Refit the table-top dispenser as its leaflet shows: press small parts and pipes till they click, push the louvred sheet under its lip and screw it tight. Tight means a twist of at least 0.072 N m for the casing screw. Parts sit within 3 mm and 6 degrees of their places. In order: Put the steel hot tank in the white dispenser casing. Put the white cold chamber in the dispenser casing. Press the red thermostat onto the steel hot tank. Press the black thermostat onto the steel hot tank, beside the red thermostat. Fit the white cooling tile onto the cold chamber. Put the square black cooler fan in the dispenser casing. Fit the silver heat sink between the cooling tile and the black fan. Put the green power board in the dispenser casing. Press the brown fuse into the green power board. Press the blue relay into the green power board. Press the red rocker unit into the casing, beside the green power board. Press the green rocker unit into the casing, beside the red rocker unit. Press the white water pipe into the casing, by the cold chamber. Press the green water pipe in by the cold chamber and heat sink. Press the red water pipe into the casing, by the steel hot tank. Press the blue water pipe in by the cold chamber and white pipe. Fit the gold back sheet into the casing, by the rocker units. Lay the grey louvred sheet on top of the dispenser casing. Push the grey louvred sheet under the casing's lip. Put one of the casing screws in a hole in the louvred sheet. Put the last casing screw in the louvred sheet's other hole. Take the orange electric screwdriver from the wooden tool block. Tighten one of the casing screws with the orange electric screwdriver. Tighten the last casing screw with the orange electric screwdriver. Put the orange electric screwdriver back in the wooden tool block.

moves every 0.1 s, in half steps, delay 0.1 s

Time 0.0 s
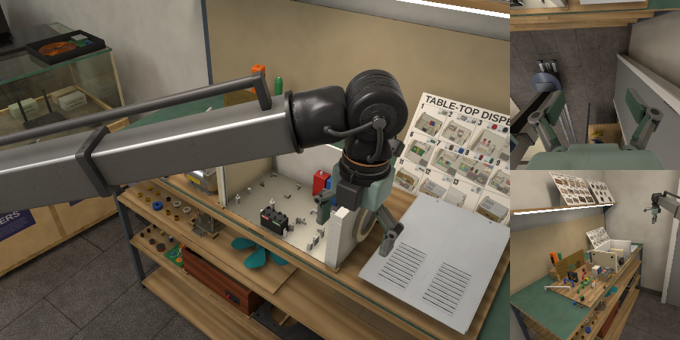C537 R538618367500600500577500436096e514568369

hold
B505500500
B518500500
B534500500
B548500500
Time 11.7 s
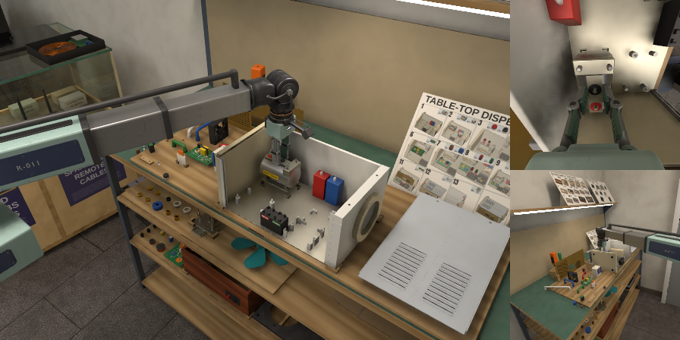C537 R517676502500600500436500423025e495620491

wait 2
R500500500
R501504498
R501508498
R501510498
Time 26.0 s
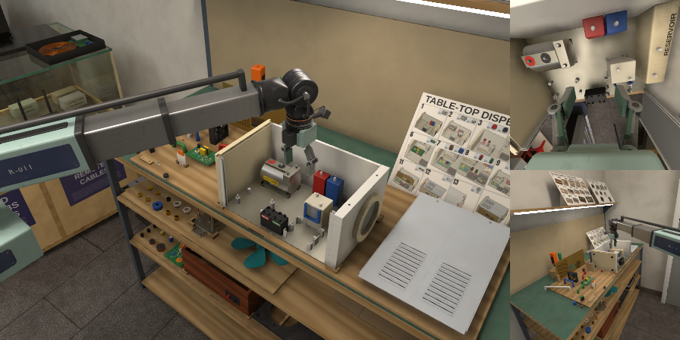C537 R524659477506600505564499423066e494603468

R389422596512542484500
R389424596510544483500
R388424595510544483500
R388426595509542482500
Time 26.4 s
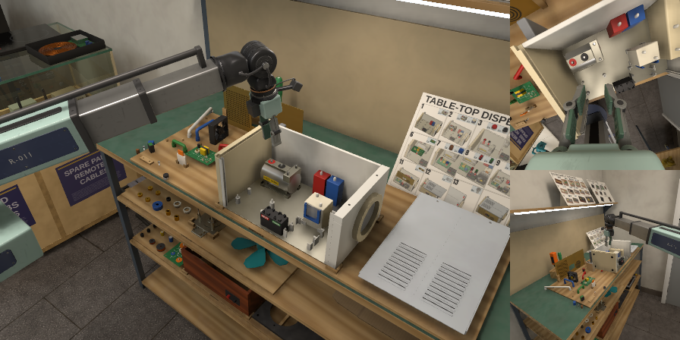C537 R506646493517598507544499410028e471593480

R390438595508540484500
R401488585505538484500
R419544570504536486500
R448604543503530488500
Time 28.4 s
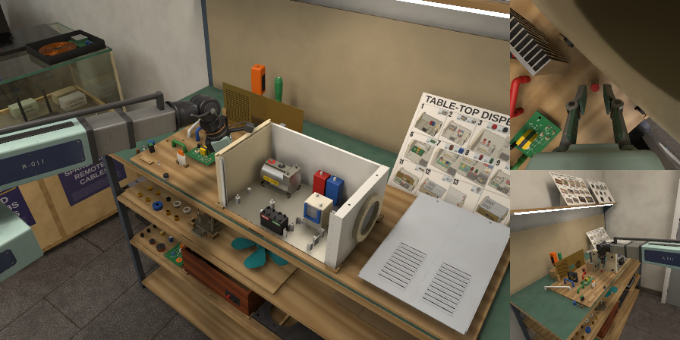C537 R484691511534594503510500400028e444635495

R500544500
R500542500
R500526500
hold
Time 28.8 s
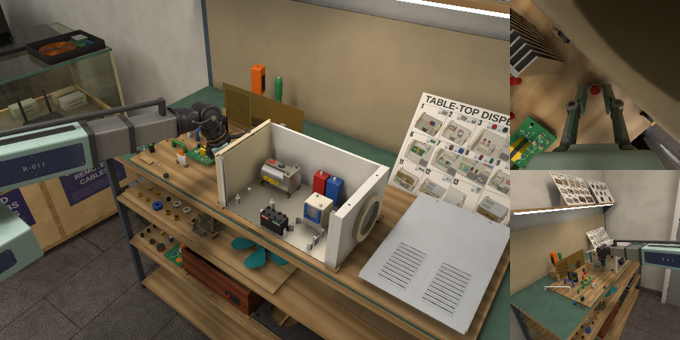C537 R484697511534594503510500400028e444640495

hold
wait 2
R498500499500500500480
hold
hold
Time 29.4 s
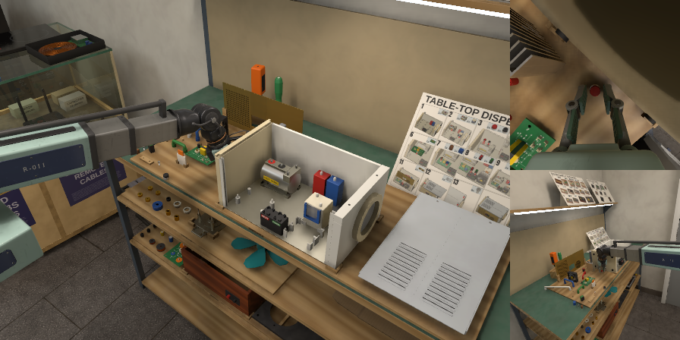C537 R484698511534594503510500400025e444641495

hold
hold
hold
R500490500
R502472501
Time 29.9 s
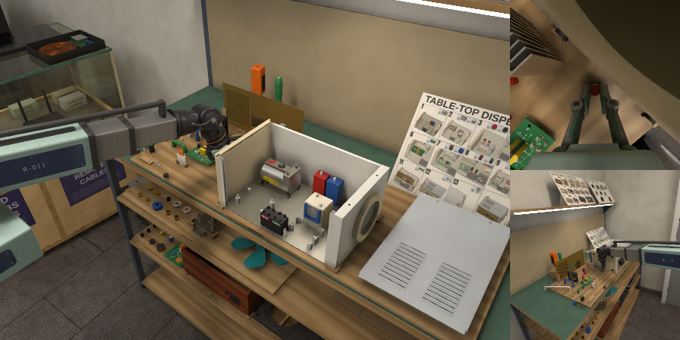C537 R483698511534594503510500400016e444641495

R502446501500498500500
R500420500500492500500
R500394500500486500500
R500372500500480500500
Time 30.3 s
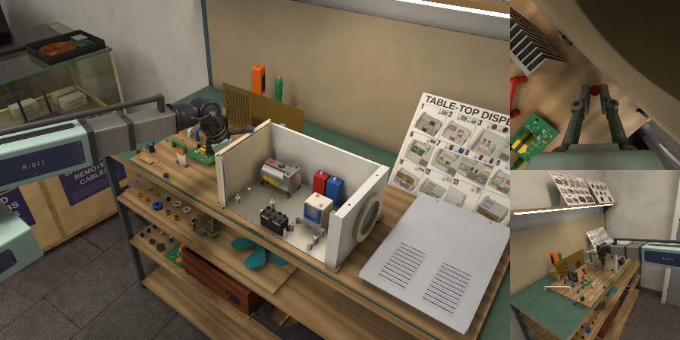C537 R484689511534594504512499401016e444632494

R499354502500474500500
R501342503500468500500
R501336503500464500500
R504334500500460500500
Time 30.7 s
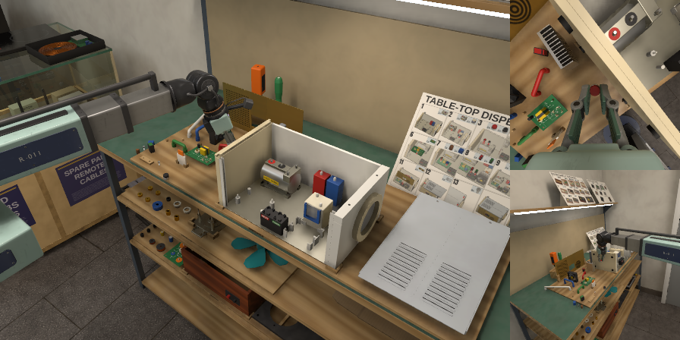C537 R483669511533594508524500403016e444617493

R524344496500458500500
R556364490502458501500
R593410482500456500500
R620472477500458500500
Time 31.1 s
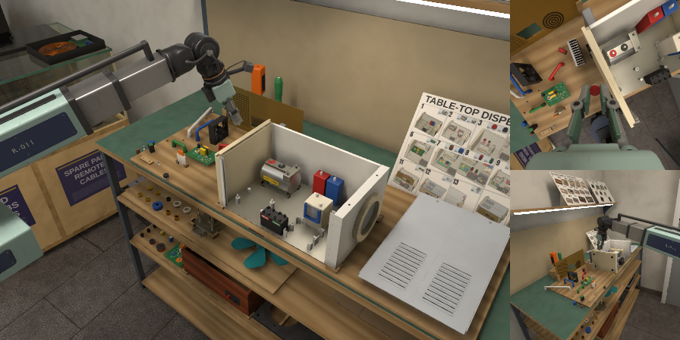C537 R486643511530594515545500411016e449595489

R621538475500458500500
R601594480501462498500
R569626486501466498500
R540638492501470498500
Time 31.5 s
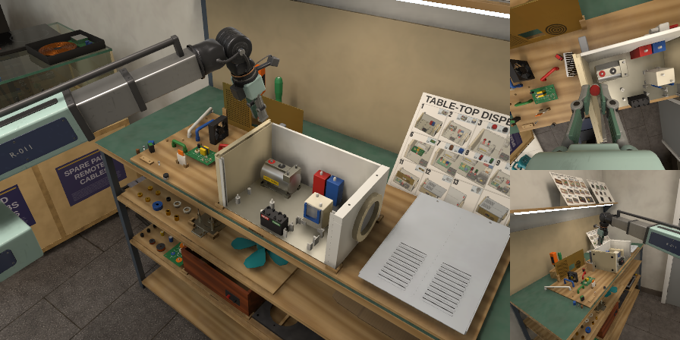C537 R506647507525594523566500425016e471600483

R521628496500476500500
R509610496500482500500
R504584498500488500500
R501562498
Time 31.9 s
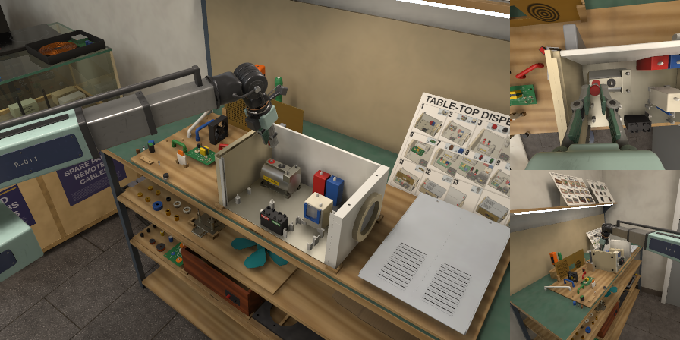C537 R510667506522594526576500435016e475616481

R500540500
hold
hold
hold
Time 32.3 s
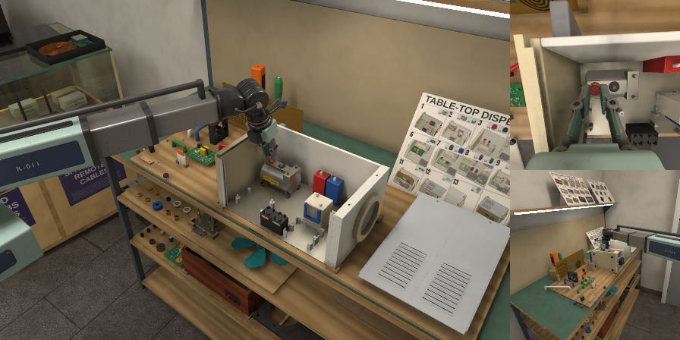C537 R510674506522594526577500436016e475621481

hold
R500502500
R500504500
R501508498
R501510498
R500512500
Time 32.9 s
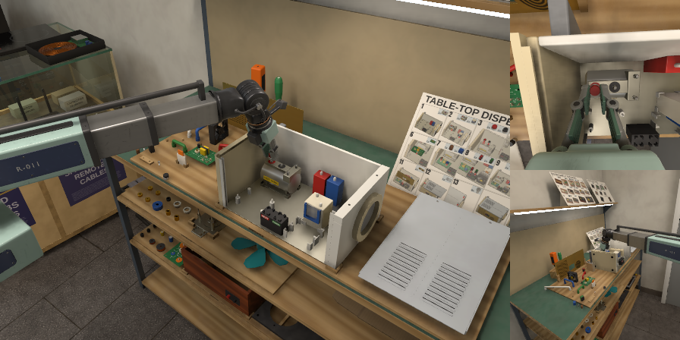C537 R510674506522594526577500436016e475621481

R500512500
R500510500
R500510500
R500508500
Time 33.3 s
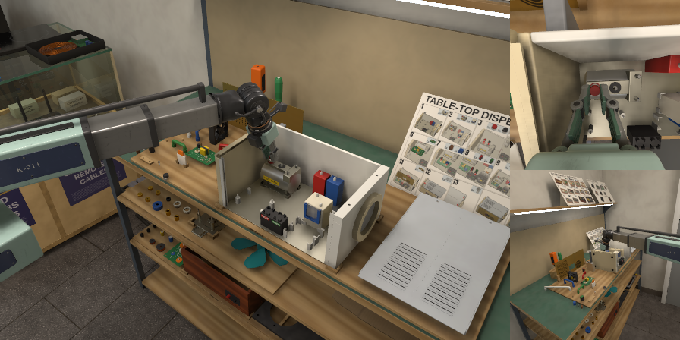C537 R510676506522594526577500436016e475623481

R500508500
R500508500
R500510500
R500512500
R500516500
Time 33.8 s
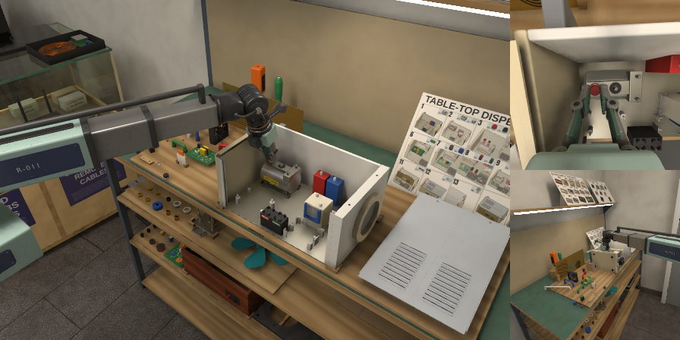C537 R510677506522594527577500436016e475624480

hold
R500520500
R502520501
R502522501
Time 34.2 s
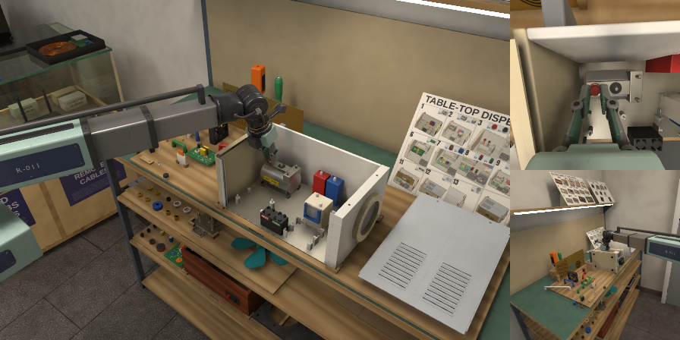C537 R510677506523594527577500436016e475624480

R502502501500500500500
R502502501499500502500
hold
hold
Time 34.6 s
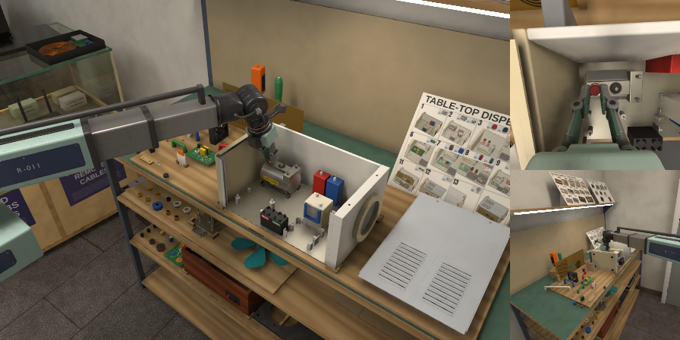C537 R510677506522594527577500436016e475624480

hold
hold
R500500500
hold
R500498500
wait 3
R500500500500500500510
R500500500500500500507
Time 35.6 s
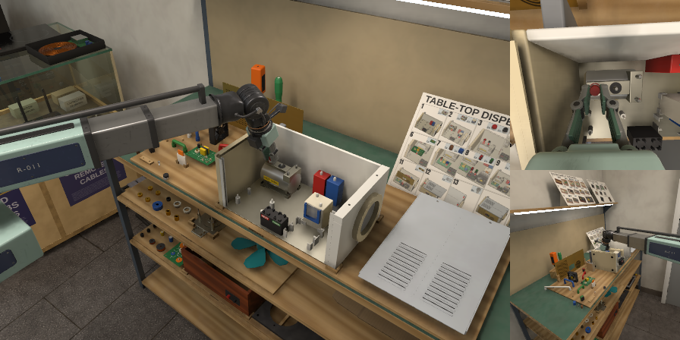C537 R510677506522594526577500436016e475624481

hold
hold
R500500500
hold
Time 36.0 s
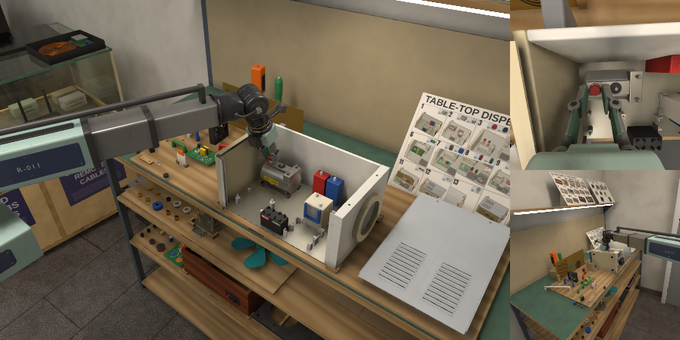C537 R510677506522594526577500436023e475624481

hold
R500482500
R500460500
R500432500499500502500
R500410500496500502500
R497388501495500504500
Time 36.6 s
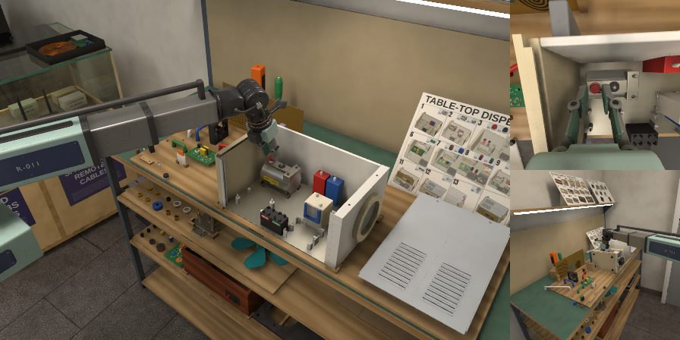C537 R510670506522594526577500436023e476616481

R492370502494500506500
R476358501493500507500
R455360505491500506500
R417394510490500508500
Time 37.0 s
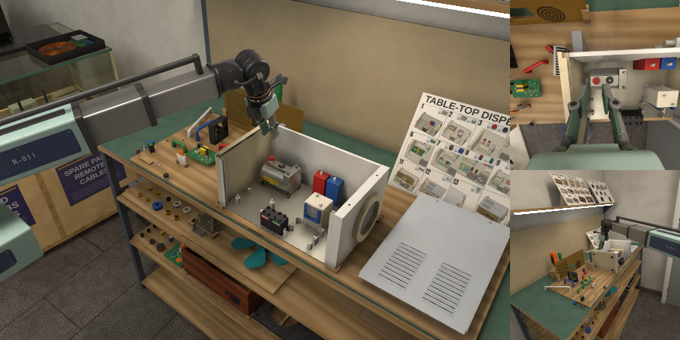C537 R508649506519596523577500436023e475596483

R384440513490500508520
R361498516489498510500
R357542516489500510500
R360572518487500511500
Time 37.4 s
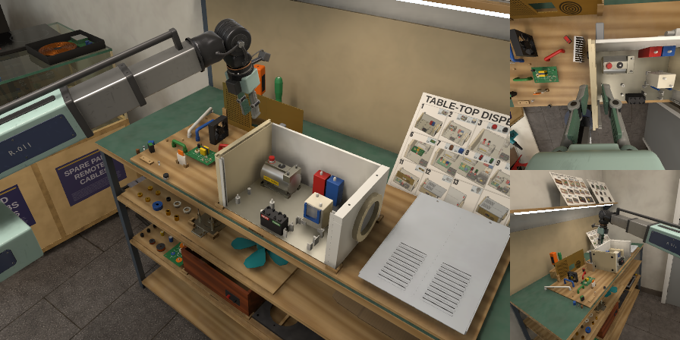C537 R490640509514597518577500436031e459591487

R364588515487500511500
R366594516488500512500
R367596515489500510500
R368596516489500510500
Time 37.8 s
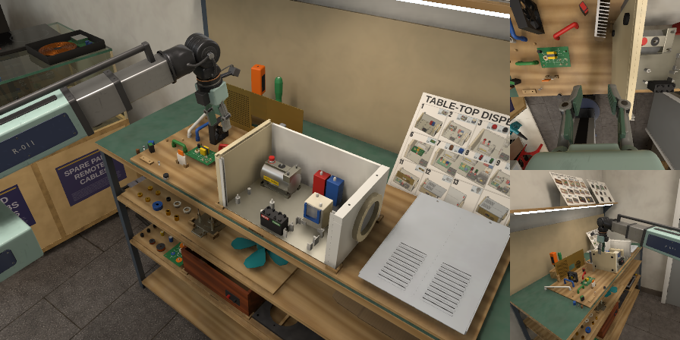C537 R468654511509599511577500436043e441603491

R368596516489498510500
R371596515489500510500
R374596514490500508500
R384592513493500507500
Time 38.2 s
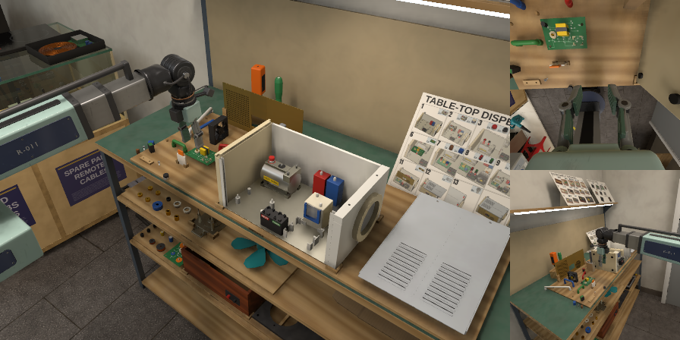C537 R450668514505600505577500436043e428613494

R397586512494500506500
R417576510494500506500
R435566507
R456552506498500503500
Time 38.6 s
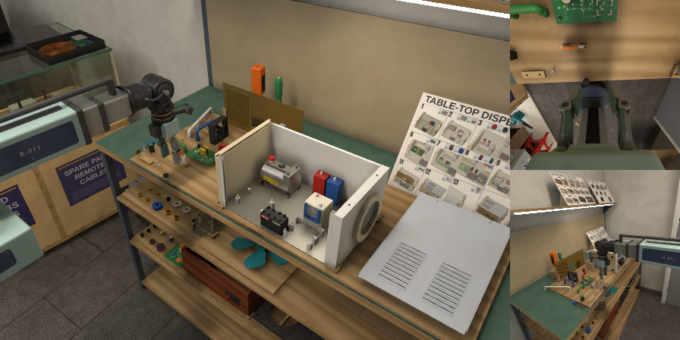C537 R432682516501600501577499436043e414625497

R473540502
R487524502
hold
hold
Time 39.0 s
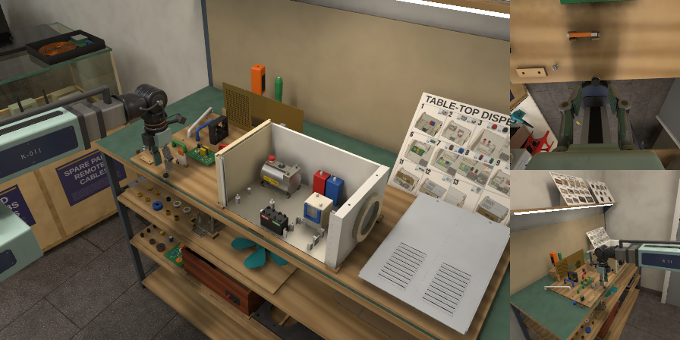C537 R426690516500600500577500436043e409631498

hold
hold
R503520499
R504538498
R504550498
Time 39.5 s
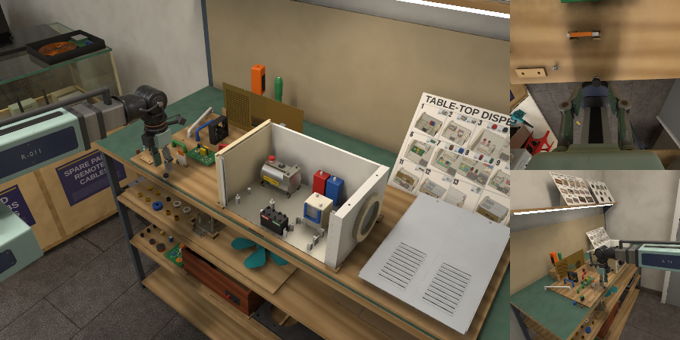C537 R426691516500600500577500436043e410633498

R504546498
R501530498
hold
hold
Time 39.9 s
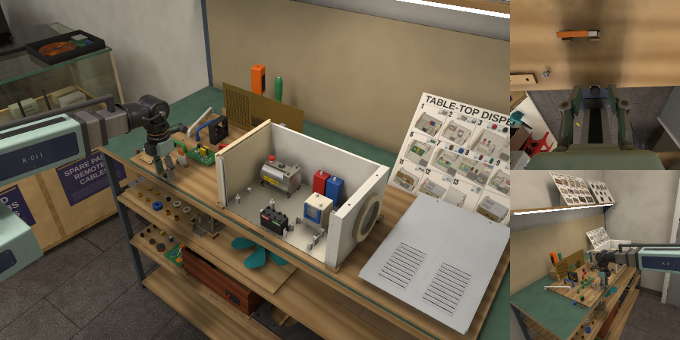C537 R427698516500600500577500436043e410638497

hold
R500500500500500500464
hold
hold
hold
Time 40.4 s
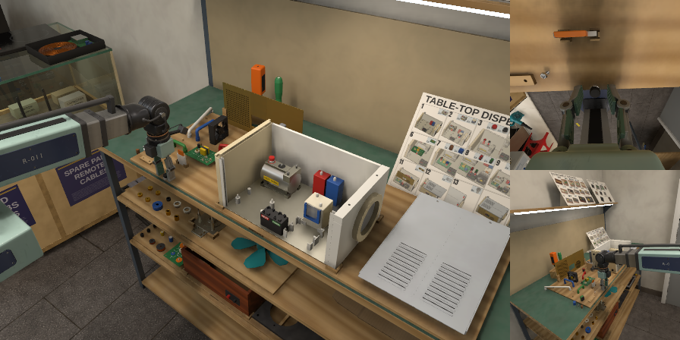C537 R427698516500600500577500436034e410638497

hold
hold
R500498500
R500482500
R500460500
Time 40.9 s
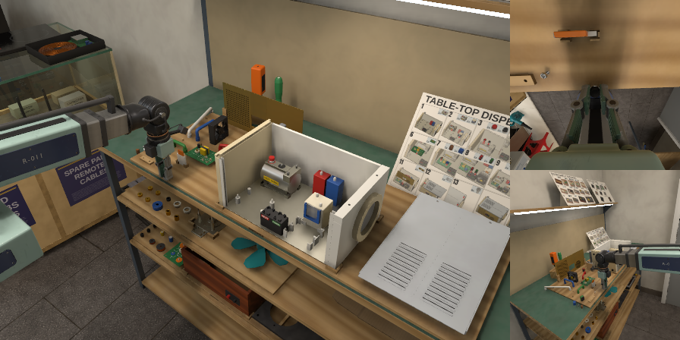C537 R427698516500600500577500436016e410638497

R504432500
R510408499
R523386497
R537370492
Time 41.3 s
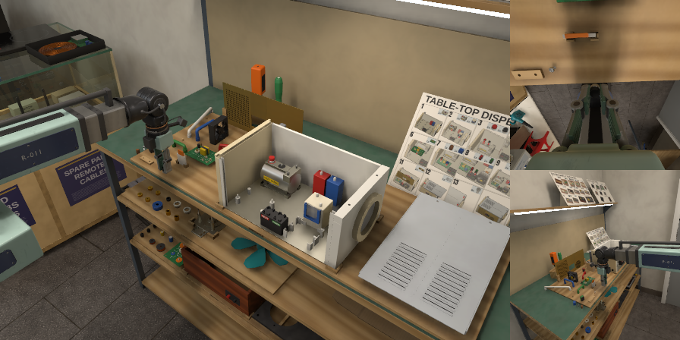C537 R428687516500600500577500436016e411627497

R563364489
R586368487
R609382482
R627398480
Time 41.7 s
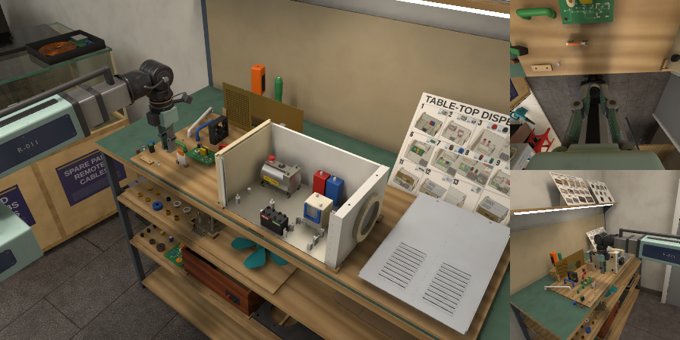C537 R435668515500600500577500436016e418614497

R643418477
R654434475
R661448474
R662456473
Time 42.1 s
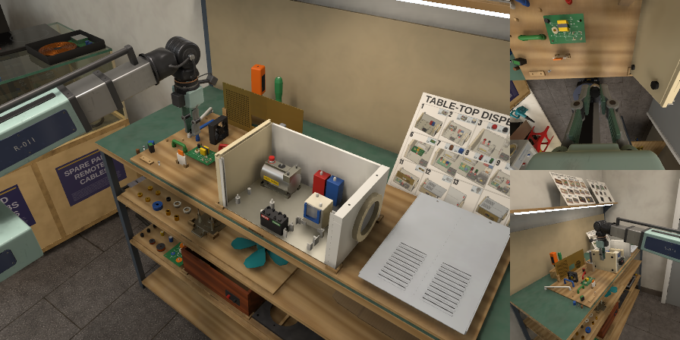C537 R460653511500600500577501436016e444599495

R664462474
R664468474
R664482474
R661500474
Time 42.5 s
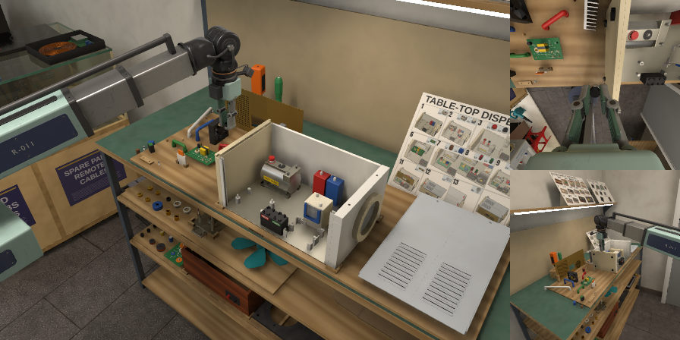C537 R487646506499600500577501436016e469594493

R651536475
R636568478
R605598482
R573610488
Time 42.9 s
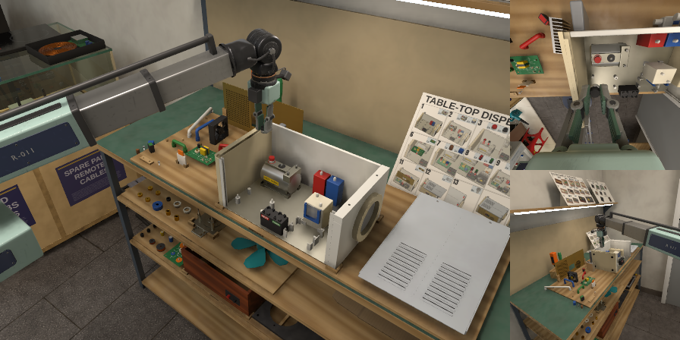C537 R508650503499600500577501436016e487597492

R542606493
R521594496
R508572498
R503552499
